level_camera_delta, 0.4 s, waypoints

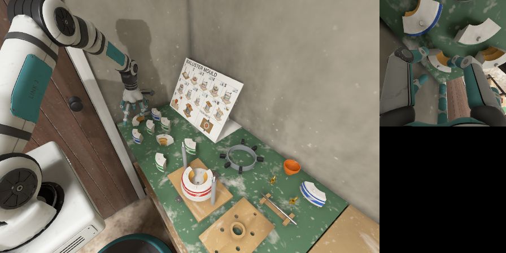R -324 569 789, -10 99 0, -75 -8 -66, 130, tips 0 -58 148, 27 -9 147, 69 95 129, -25 35 147, -41 -14 147. Base. Camera 645, -4 66 75, 100 6 0

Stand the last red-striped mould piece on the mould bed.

R500501500500500500496t500505499i500500500m500499500r501500499l499499500 B500500500
